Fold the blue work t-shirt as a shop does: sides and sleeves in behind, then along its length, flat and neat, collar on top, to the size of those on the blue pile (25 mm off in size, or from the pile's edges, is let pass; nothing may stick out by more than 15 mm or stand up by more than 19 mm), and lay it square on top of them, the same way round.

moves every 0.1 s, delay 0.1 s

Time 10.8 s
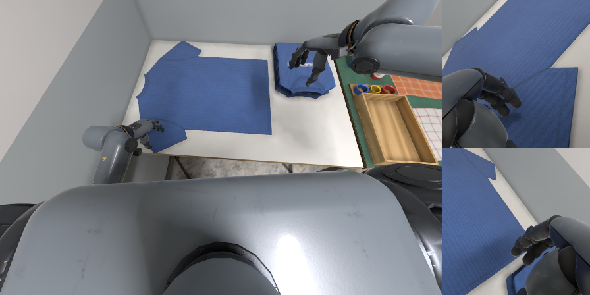C568 R562591348500600500462500593066t517506624i527589625m506588625r484589621e618520252 L424646318500600500465500406070t517496624i527410625m506410625r484410621e409607208 E497569

R492534494500493500500t500508500i500496500m500496500r500496500 Lt500493500i500505500m500503500r500503500
R492535494500493500500t500501500 Lt500501500i500499500m500502500r500502500
R492536493500492500500t500506500i500494501m500498500r500496500 L500500500500500501500t500498500i500503500m500504500r500503500
R492537492500492500500t500499500i500499500m500499500r500499500 Li500499500m500501500
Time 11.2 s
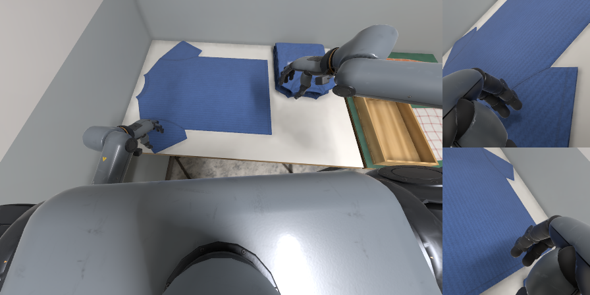C568 R559606346500600500453500588057t517512624i527586625m506586625r484585621e620528256 L424647318500600500465500406064t517493624i527414625m506412625r484413621e409607208 E497569

R492537492500492500500r500497500 Lt500491500i500505500m500502500r500503500
R492536492500492500500t500507500i500496500m500496500 Lt500499500i500501500m500503500
R492534492500493500500t500502500m500496500r500496500 Lt500498500i500503500m500504500r500503500
R492534491500494500500t500504500i500497500m500498500 L500501500i500499500m500501500
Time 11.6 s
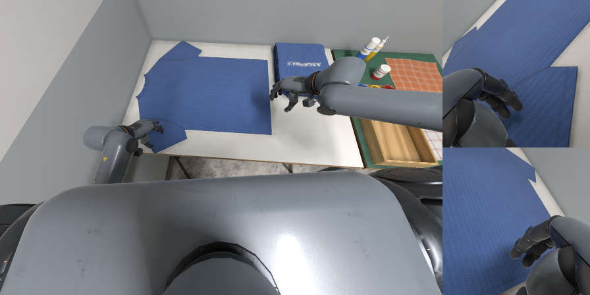C568 R555622343500600500443500582055t517512624i527584625m506584625r484582621e622539259 L424647318499600500465500406058t517490624i527416625m506414625r484415621e409607208 E497569

R492532491500494500500t501511498i499493499m500496499r500497500 Lt500491499i500505499m500502499r500503500
R492530491500494500500t500499500i500499500m500499500 Lt500502500i500500499m500502500
R493527491500495500500t500504500i500496500m500497500r500498500 Lt500498500i500503500m500503500r500502500
R494525491500496501500t499495500i500501500 Lt500497499i500502500
